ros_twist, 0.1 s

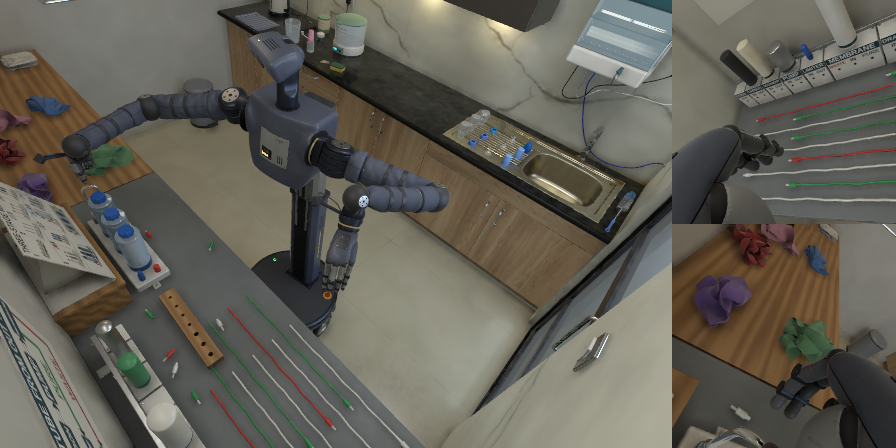R 535 -550 1095, 5 0 -100, -29 -96 -1, 28, tips 15 25 124, 24 68 125, 6 68 125, -10 41 66, -21 39 60. L 359 429 1211, 0 0 -100, -94 -34 0, 96, tips 15 12 123, 21 -106 124, 4 -106 125, -13 -107 122, -28 -104 102. Base. Camera 905 714 2079, -59 -32 -74, -57 81 11

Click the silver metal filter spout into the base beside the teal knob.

right_twist: {linear: {x: 0.008, y: 0.023, z: 0.003}, angular: {x: 0.02, y: 0.16, z: -0.55}}
right_gripper: {position: 0.028}
right_thumb: {thumb_x: 0.000, thumb_y: 0.000, thumb_z: 0.000}
right_index: {index_x: 0.000, index_y: 0.000, index_z: 0.000}
right_middle: {middle_x: 0.000, middle_y: 0.000, middle_z: 0.000}
right_ring: {ring_x: 0.000, ring_y: 0.000, ring_z: 0.000}
right_little: {little_x: 0.000, little_y: 0.000, little_z: 0.000}
left_twist: {linear: {x: 0.000, y: 0.000, z: 0.000}, angular: {x: 0.00, y: 0.00, z: 0.00}}
left_gripper: {position: 0.096}
left_thumb: {thumb_x: 0.000, thumb_y: 0.000, thumb_z: 0.000}
left_index: {index_x: 0.000, index_y: 0.000, index_z: 0.000}
left_middle: {middle_x: 0.000, middle_y: 0.000, middle_z: 0.000}
left_ring: {ring_x: 0.000, ring_y: 0.000, ring_z: 0.000}
left_little: {little_x: 0.000, little_y: 0.000, little_z: 0.000}
cmd_vel: {linear: {x: 0.000, y: 0.000}, angular: {z: 0.00}}
